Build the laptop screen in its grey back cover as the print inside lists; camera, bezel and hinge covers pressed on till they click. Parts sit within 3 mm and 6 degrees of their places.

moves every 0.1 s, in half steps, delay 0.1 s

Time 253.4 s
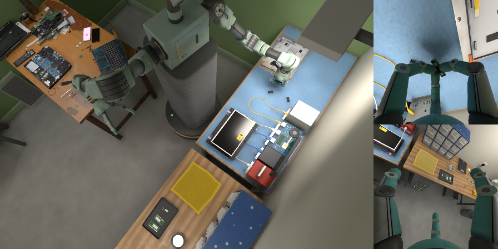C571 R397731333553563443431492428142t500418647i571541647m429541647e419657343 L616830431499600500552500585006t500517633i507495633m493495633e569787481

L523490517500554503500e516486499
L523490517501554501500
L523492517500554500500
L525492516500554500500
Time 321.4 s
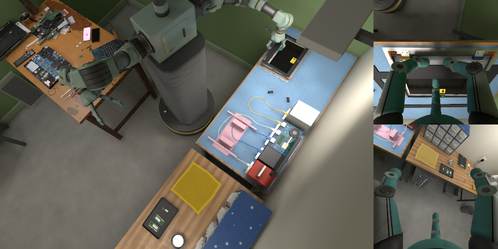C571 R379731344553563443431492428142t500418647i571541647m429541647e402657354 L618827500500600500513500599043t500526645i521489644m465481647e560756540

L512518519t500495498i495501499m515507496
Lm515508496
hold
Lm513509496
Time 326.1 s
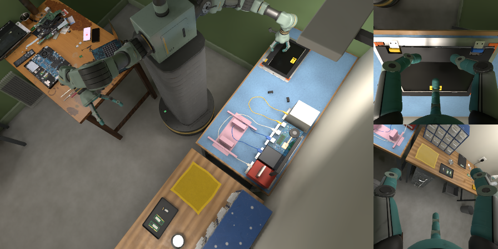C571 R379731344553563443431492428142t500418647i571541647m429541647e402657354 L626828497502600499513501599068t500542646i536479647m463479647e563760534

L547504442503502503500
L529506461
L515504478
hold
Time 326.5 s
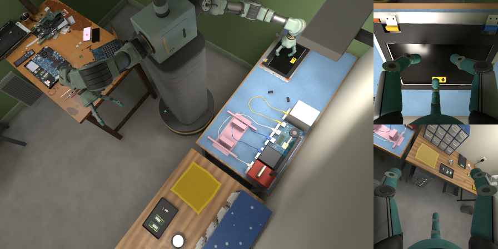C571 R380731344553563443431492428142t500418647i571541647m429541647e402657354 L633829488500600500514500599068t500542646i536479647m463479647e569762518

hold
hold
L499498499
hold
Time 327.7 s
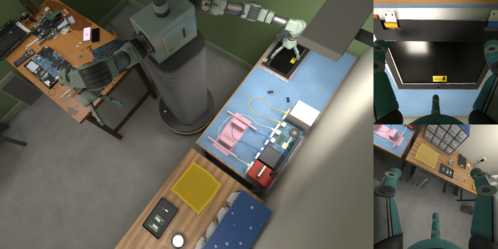C571 R379731344553563443431492428142t500418647i571541647m429541647e402657354 L634829487500600500514500599142t500601634i589448634m411448634e570762516

Lt500506495
Lt500506494
Lt500502497m499500499
L497500503
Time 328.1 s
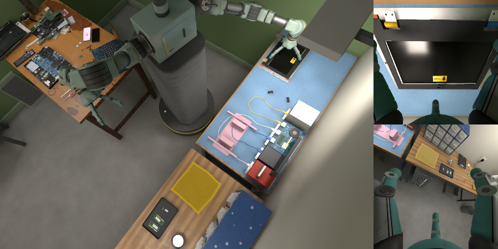C571 R379731344553563443431492428142t500418647i571541647m429541647e402657354 L634829487500600500514500599142t500608628i595445629m406445629e570762516

L497508503501500501500
L497520503
L497532503503500503500
L497540503503500503500
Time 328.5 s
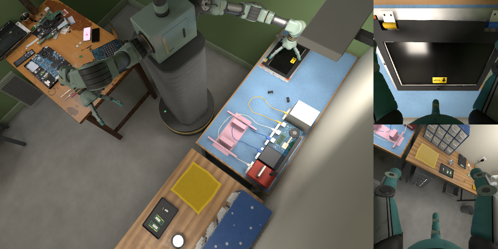C571 R379731344553563443431492428142t500418647i571541647m429541647e402657354 L634831488499600501514500599142t500609627i595445629m406446630e570762515

L497546503503502503500
L497544503
L497536503
L499526501
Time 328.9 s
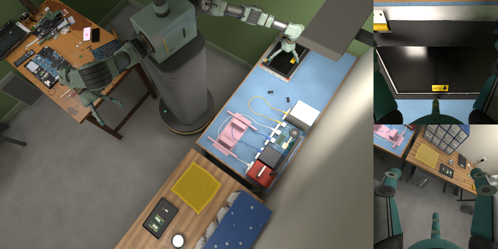C571 R379731344553563443431492428142t500418647i571541647m429541647e402657354 L634838488498600502515499599142t500609627i595445629m406446630e570764510

L499520501
L497518500500500500500
L496518501
L496524501m498499499
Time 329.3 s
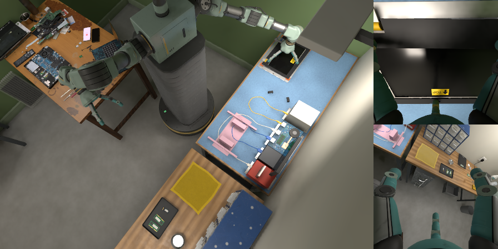C571 R379731344553563443431492428142t500418647i571541647m429541647e402657354 L634841488499600501515499599142t500609627i595445629m406445629e570765508

L496528501m498499499
L496530501
L496532501i500501500
L494536500m502503503
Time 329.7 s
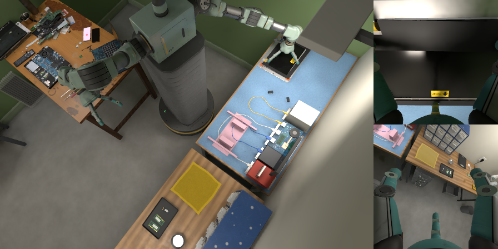C571 R378731344553563443431492428142t500418647i571541647m429541647e402657354 L634842488499600499515501599142t500609627i596444628m402442626e570765507

L494538500m503504503
L493540501i500502501m504504504
Lm504505504
L491542502m504505504
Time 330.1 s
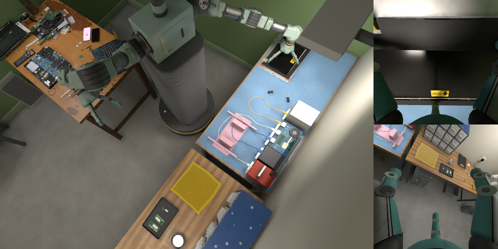C571 R378731344553562443431493428142t500418647i571541647m429541647e402657354 L634843488500600499514501599142t500609627i597444627m403443627e571765505

Li497502502
Li497501503
Li496501503m503506503
Lm503507504
Li495501504
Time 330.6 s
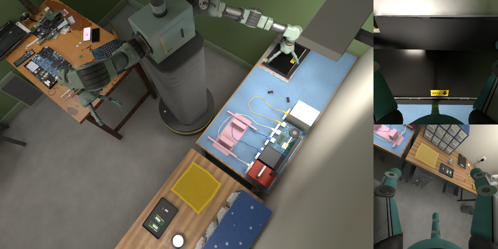C571 R378731344553562443431492428142t500418647i571541647m429541647e403657354 L635843488501600499514501599142t500609627i598445626m404443628e571765505

Li494501505
L490536501t500499501m503508504
L493524501504500504500i493501505
L493510501503500503500
L496496501501500501500i492501505
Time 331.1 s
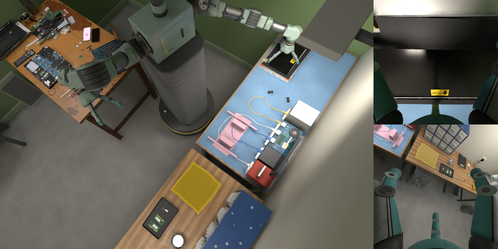C571 R378731344553562443431492428142t500418647i571541647m429541647e403657354 L635842488501600498514502599142t500610627i598445627m405444628e571765505

L496480501m502507503
L496466504t500498501i493500504
L494450505m501503502
L493436504t500499500i501499500m499498499
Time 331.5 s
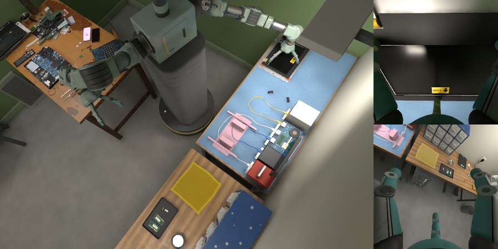C571 R380731344553563443431492428142t500418647i571541647m429541647e402657354 L635840487500600499515501599142t500608627i590446632m407451632e569765510

L493430504t500501499i504499497m498494497
L493438501503500500500i505499497
L494450503m499496498
L496466501m499498499
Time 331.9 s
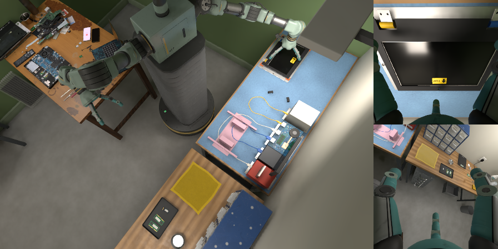C571 R379731344553563443431492428142t500418647i571541647m429541647e402657354 L634830488500600500514500599142t500608627i595444629m405446629e570762516

hold
L499488501
hold
hold
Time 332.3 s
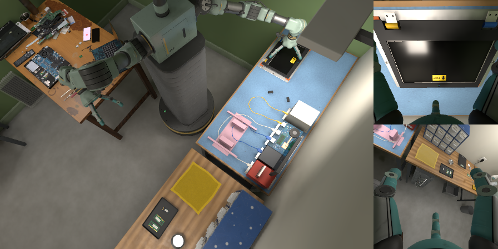C571 R379731344553563443431492428142t500418647i571541647m429541647e402657354 L634828488500600500514500599142t500608627i595444629m404445629e570761517

hold
hold
L497504500
L497514500501500501500
L496526501
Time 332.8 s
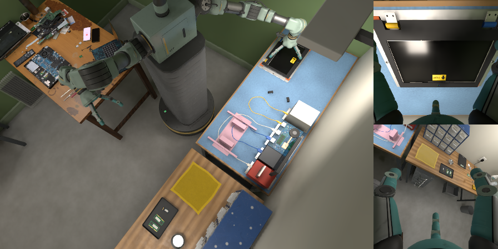C571 R379731344553563443431492428142t500418647i571541647m429541647e402657354 L634828488500600500514500599142t500608627i595444629m404445629e570761516

L496534501
L496538501501500501500
L497540500501500504500
L499540501
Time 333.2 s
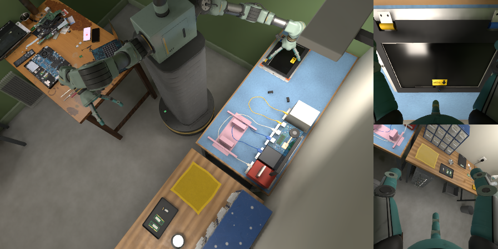C571 R379731344553563443431492428142t500418647i571541647m429541647e402657354 L634833488499600501514499599142t500608627i595444629m404445629e570763514

L499540501
L497534500
L497526500
L496518501
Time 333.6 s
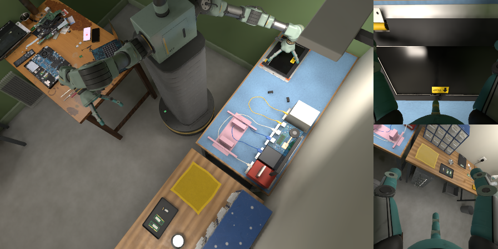C571 R379731344553563443431492428142t500418647i571541647m429541647e402657354 L634839488497600501514499599142t500608627i595444629m404445629e570764509

L496516501
L497516503
L497520503
L496522501
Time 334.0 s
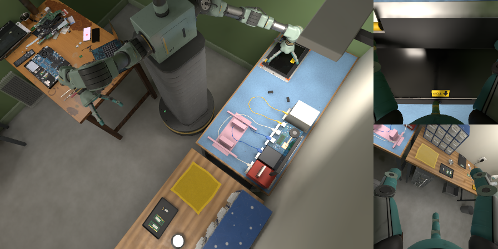C571 R379731344553563443431492428142t500418647i571541647m429541647e402657354 L634842488498600501514500599142t500608627i595444629m403444627e570765508

L496526501m503502502
L496530501m503503503
L496534501504500504500i499501501m503503503
L493538501i498501502
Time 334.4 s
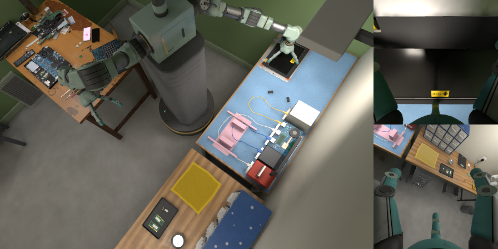C571 R378731344553563443431492428142t500418647i571541647m429541647e402657354 L634843488500600500514500599142t500609627i598444627m404444627e570765507

L493538501i497502503
Li496502503
L491538502i495502504m502504503
hold
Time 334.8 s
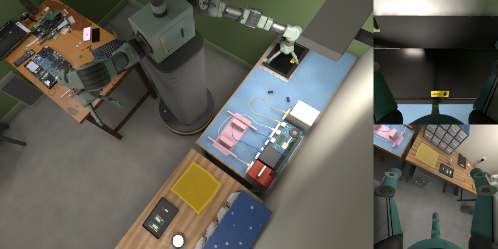C571 R378731344553562443431492428142t500418647i571541647m429541647e402657354 L634843488500600500514500599142t500609627i598444627m404443627e570765505

Li495502504m503505503
Li494502504
hold
Li493502504m503505503
Li493502504
L493538501i493501504
L493528501504500504500i493501504
L496514501503500503500
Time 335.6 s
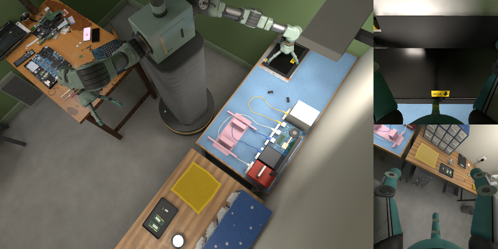C571 R378731344553562443431492428142t500418647i571541647m429541647e403657354 L634843488500600499514501599142t500609627i597445628m404445628e571765505

L496500501501500501500i492501505
L497484500500500500500m503504503
L496470501t500500501
L496454504i495500503m502502502
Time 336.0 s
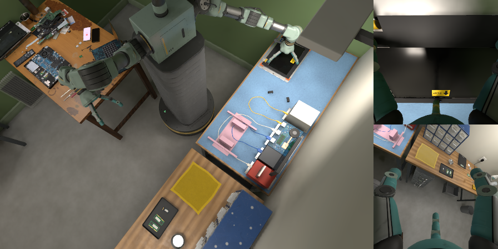C571 R379731344553563443431492428142t500418647i571541647m429541647e403657354 L634842487500600499515501599142t500609627i594446630m405447630e570765508

L496438504i498500501m501500500
L494430505i504499498m498497498
L493434504t500500499i505499496m498496497
L494446503501500501500i505499497
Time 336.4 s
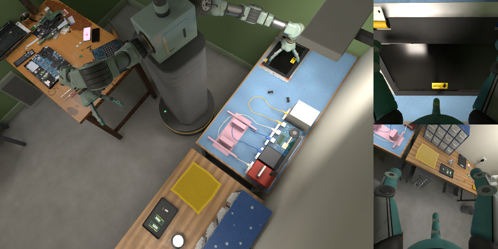C571 R380731344553563443431492428142t500418647i571541647m429541647e402657354 L634835488500600499514501599142t500609628i591446632m407448631e569764514

L496460501m498498498
L499474501
hold
hold
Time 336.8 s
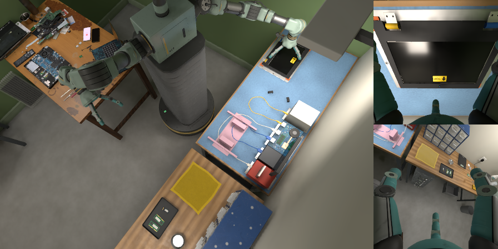C571 R379731344553563443431492428142t500418647i571541647m429541647e402657354 L634829488500600500514500599142t500609627i596444629m405445629e570762516

hold
hold
hold
hold
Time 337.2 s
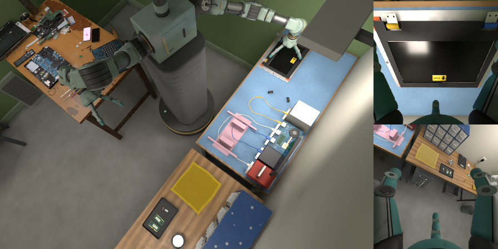C571 R379731344553563443431492428142t500418647i571541647m429541647e402657354 L634828488499600500514500599142t500609627i596444629m405445629e570761517

hold
Lt500496503i497502503m503502503
Lt500488511i489507510m511506510
Lt500479516i481511515m519511515
Lt500477516i479512515m521512515
Li484509510m516509510
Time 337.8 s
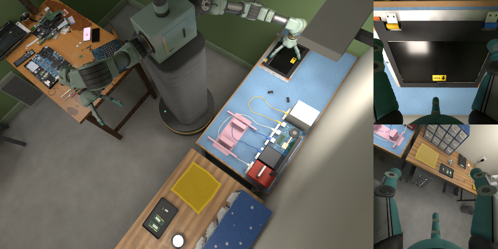C571 R379731344553563443431492428142t500418647i571541647m429541647e402657354 L634828488499600500514500599142t500598637i587450637m413450637e570761517

hold
hold
hold
L497486494500494497500t500496500i496503500m504503500
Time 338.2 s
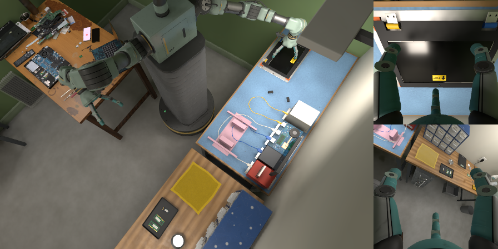C571 R379731344553563443431492428142t500418647i571541647m429541647e402657354 L634828488499600500514500599142t500582647i571459647m429459646e570761517

L496476487499488496500t500488500i489506500m511506500
L496468474499478493500i490506500m510506500
L495468464499468490500t500491500i491505500m510506500
L494472454499460490500t500494500i491505500m510506500
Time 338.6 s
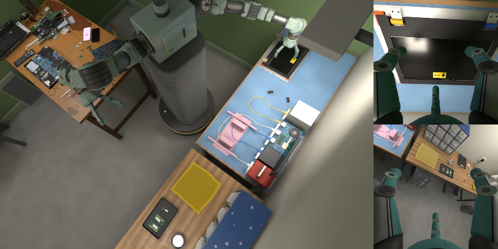C571 R379731344553563443431492428142t500418647i571541647m429541647e402657354 L634825485502600499506501600123t500570647i560465647m440465647e570761518

L494474449499454487500t500494500i491505500m510506500e498512486
L493478444496450487500t500494500i491505500m510506500
L493482442495448486500t500494500i491505500m510506500
L493484442494448484500t500493500i491506500m510506500
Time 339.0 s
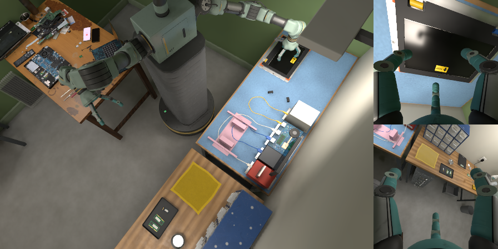C571 R379731344553563443431492428142t500418647i571541647m429541647e402657354 L633822478508600500485501599103t500563647i551471647m451472647e570762517

L493486442492448485500t500492500i491506500m510506500
L493486442492448485500t500492500i490506500m510506500
L493488442491448487500t500491500i490506500m510506500
L493490442490448485500t500491500i489506500m511506500
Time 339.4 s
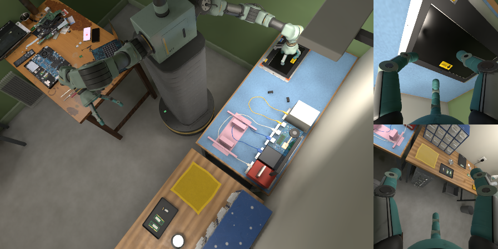C571 R379731344553563443431492428142t500418647i571541647m429541647e402657354 L633820469516599500459507591079t500554647i540477647m462478647e569764514

L493492442490448485500t500491500i489506500m506503500
L493492442488448484500t500488500i495503500m505503500
L493492442487448485500t500488500i495502500m503502500
L493492442487450485500t500494499i498501499m502501499
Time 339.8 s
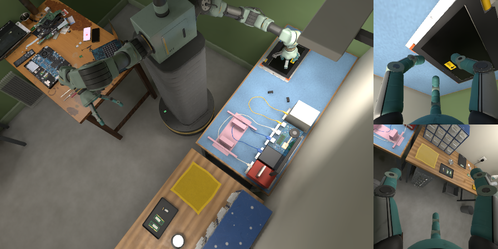C571 R379731344553563443431492428142t500418647i571541647m429541647e402657354 L633819460523597500437515576057t500541647i530483647m470483647e568767510

L493494442485450486500t500497499i493504498m507504498
L493494442485450486500t500496500i499501500m501500500
L493494442484450485500t500496499i497502499m503501499
L495496440482450486500t500492498i494504498m506503498
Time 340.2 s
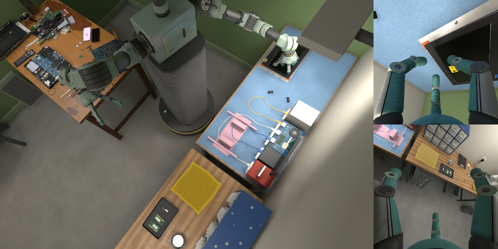C571 R379731344553563443431492428142t500418647i571541647m429541647e402657354 L632819452530595500421525556046t500534647i526485646m474485646e567770504

L493496442481450485500t500499500i500499500m499500500
L493498442481450485500t500500501i503498501m497498501
L493498442480450483500
L493498442478452485500
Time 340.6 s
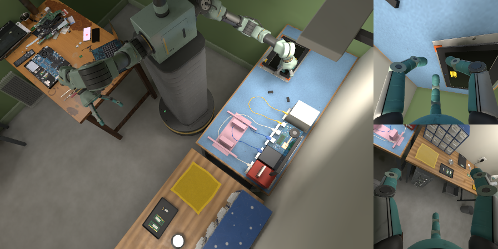C571 R379731344553563443431492428142t500418647i571541647m429541647e402657354 L632818443537593500412535532044t500532646i525485646m474485646e565774497

L495498443478452485500
L495498443477454486500
L495500443477454486500
L493500442475454484500
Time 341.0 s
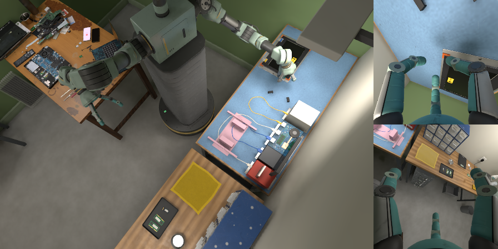C571 R379731344553563443431492428142t500418647i571541647m429541647e402657354 L631819434544590500410544505047t500532647i527484646m473484646e563777489

L493502442475454484500
L493502442473454484500
L495504443473454484500
L495504443471456486500
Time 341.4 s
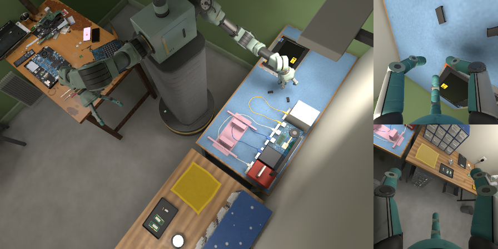C571 R379731344553563443431492428142t500418647i571541647m429541647e401657354 L631819425551586500416550478047t500532647i527484646m473484646e559780481

L495504443471456486500
L496504442471458486500
L495506440470458484500
L495508443470458484500
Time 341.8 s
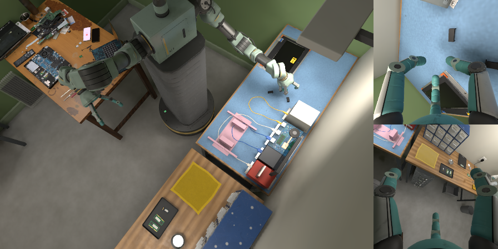C571 R379731344553563443431492428142t500418647i571541647m429541647e401657354 L631820416557582500428550452047t500532647i527484646m473484646e555782472

L495510443468458485500
L495512443465460485500
L495514443465460485500
L494518449468464485500
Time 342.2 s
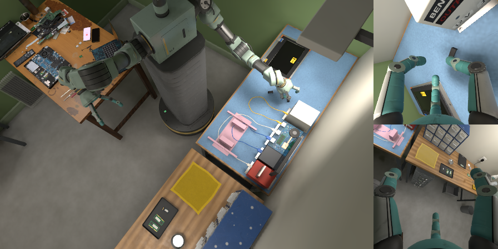C571 R379731344553563443431492428142t500418647i571541647m429541647e401657354 L631822407563577500445545430047t500532647i527484646m473484646e551783464

L496518453472468487500
L496520463478476490500
L496520471482482492500
L497518484488488495500
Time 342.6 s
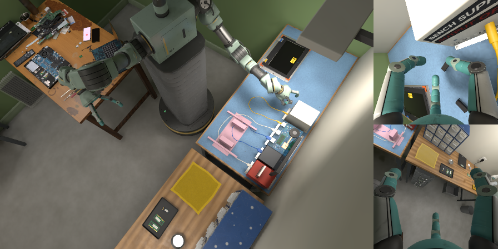C571 R379731344553563443431492428142t500418647i571541647m429541647e401657354 L630825400568573500460538417047t500532647i527484646m473484646e548782457

L498514491492492497500
L500510497
hold
hold
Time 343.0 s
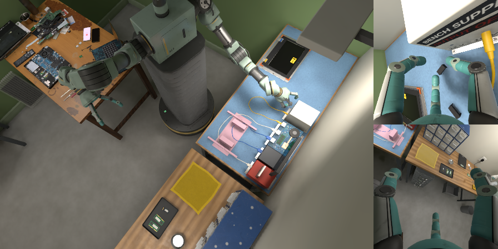C571 R379731344553563443431492428142t500418647i571541647m429541647e401657354 L630827398569572500464535413047t500532647i527484646m473484646e547781454

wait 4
L500498506
L501498507
hold
hold
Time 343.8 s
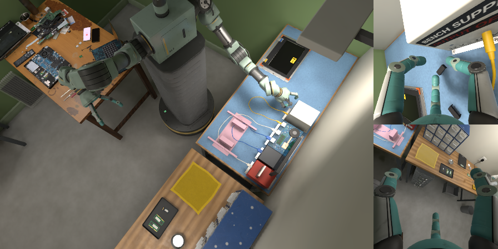C571 R379731344553563443431492428142t500418647i571541647m429541647e401657354 L630828398569572500465535413047t500532647i527484646m473484646e547781454

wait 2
L504504510
L508514517
L513526529500502500500
L515534532
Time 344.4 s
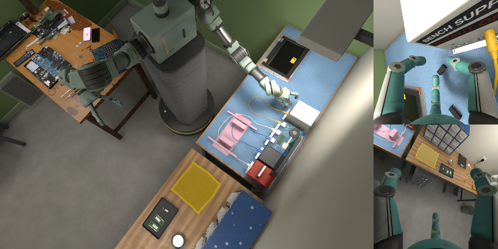C571 R379731344553563443431492428142t500418647i571541647m429541647e401657354 L631828399569572500465535413047t500532647i527484646m473484646e547782455

L515536532
L513534526500502500500
L509528522
L505522514
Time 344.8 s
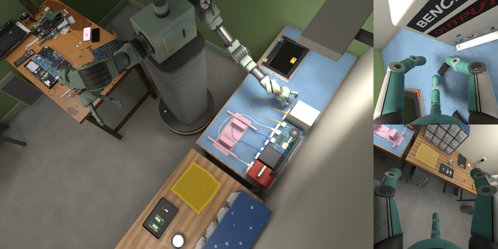C571 R379731344553563443431492428142t500418647i571541647m429541647e401657354 L633834403569572500464535414047t500532647i527484646m473484646e548782458

L502516509
hold
L500504503
hold
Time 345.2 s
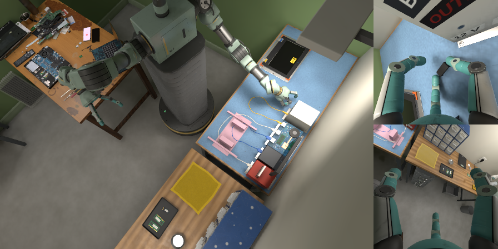C571 R379731344553563443431492428142t500418647i571541647m429541647e401657354 L634837404570572500463535414047t500532647i527484646m473484646e548782458

hold
Lt500496500i497502500m503502500
Lt500495500i496502500
Lt500495500i496502500
